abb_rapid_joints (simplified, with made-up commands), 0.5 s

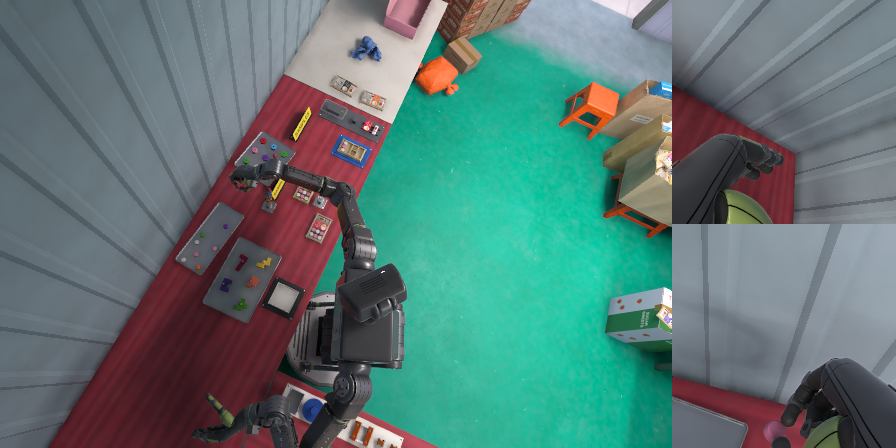R joints 14 60 6 89 59 -63 33, 523 -507 181, 25 32 -92, 87 -49 6, 3, tips 18 33 106, 18 58 108, 7 44 68, -10 41 61, -21 40 55. L joints 39 52 -5 139 29 -104 149, 478 324 425, 93 -33 -18, -23 -88 42, 96, tips 15 12 123, 21 -106 124, 4 -106 125, -13 -107 122, -28 -104 102. Torso joints 456. Base. Camera 289 178 1761, -11 -34 -93, -99 -7 14
T_ROB_R: MoveAbsJ [13.7,59.5,6.2,89.5,58.8,-62.5,32.8], v10, fine, tool0;
T_ROB_R: g_MoveTo 3.2;
T_ROB_R: Set_thumb [17.8,32.6,106.0];
T_ROB_R: Set_index [18.4,58.1,107.6];
T_ROB_R: Set_middle [6.6,43.5,68.3];
T_ROB_R: Set_ring [-9.6,41.0,60.9];
T_ROB_R: Set_little [-21.2,40.2,55.0];
T_ROB_L: MoveAbsJ [38.8,52.1,-5.3,139.5,29.0,-104.2,149.1], v10, fine, tool0;
T_ROB_L: g_MoveTo 96.0;
T_ROB_L: Set_thumb [15.0,12.0,123.1];
T_ROB_L: Set_index [21.1,-105.6,124.2];
T_ROB_L: Set_middle [4.0,-106.2,125.3];
T_ROB_L: Set_ring [-12.6,-106.9,121.5];
T_ROB_L: Set_little [-28.2,-104.4,102.2];
Set_torso [455.9];
Set_base [0.0,0.0,0.0];

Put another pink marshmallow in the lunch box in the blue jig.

T_ROB_R: MoveAbsJ [-12.7,57.2,42.9,93.9,59.9,-66.8,37.3], v300, fine, tool0;
T_ROB_R: g_MoveTo 1.4;
T_ROB_R: Set_thumb [17.7,33.7,105.3];
T_ROB_R: Set_index [19.2,56.2,106.4];
T_ROB_R: Set_middle [6.6,43.6,68.8];
T_ROB_R: Set_ring [-9.7,41.0,61.2];
T_ROB_R: Set_little [-20.9,40.2,55.0];
T_ROB_L: MoveAbsJ [38.9,52.0,-5.5,139.3,28.8,-104.2,149.1], v10, fine, tool0;
